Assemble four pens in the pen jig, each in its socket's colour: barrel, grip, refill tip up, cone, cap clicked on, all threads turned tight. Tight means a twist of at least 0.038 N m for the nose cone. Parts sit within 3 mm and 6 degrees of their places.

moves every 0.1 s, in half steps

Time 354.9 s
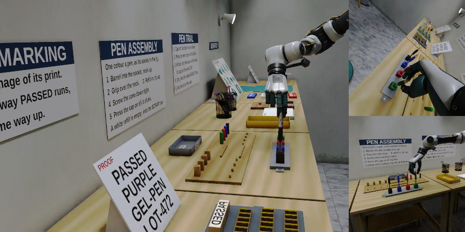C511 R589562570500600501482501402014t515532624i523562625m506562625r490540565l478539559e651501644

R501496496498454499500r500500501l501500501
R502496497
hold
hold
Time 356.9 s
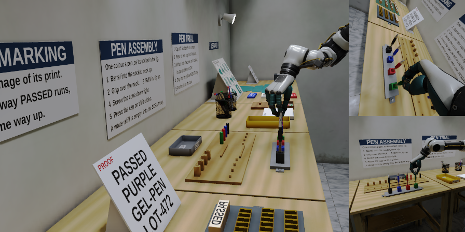C511 R589562570500600499415500447001t513540624i524555625m506557625r490540560l479540554e666516640

R499498497502588501500r500501497l500500498
R498498496503590499500
R499498497503588499500t506510497i499498500m500494497l500501498
R499496497503588499500
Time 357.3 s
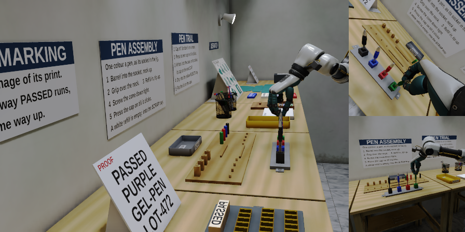C511 R589562570500600499400500507001t512540624i523554624m506557625r490541557l479541552e676533616

R499496497501584498500r500501499
R499498497501562498500
R501498498503530499500t506508497i500501500r499501499
Rt506506498
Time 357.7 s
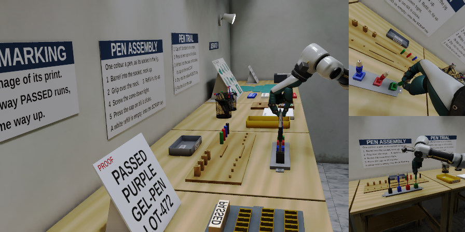C511 R589562569500600500412500548001t513540624i523553624m506559625r490542556l478541551e676537599

Rt506508497r500501500
Rt505509497m500492497r500501500
R501496498500504500500t502510497i499500500
R500496500500524500500t500509497m499491496
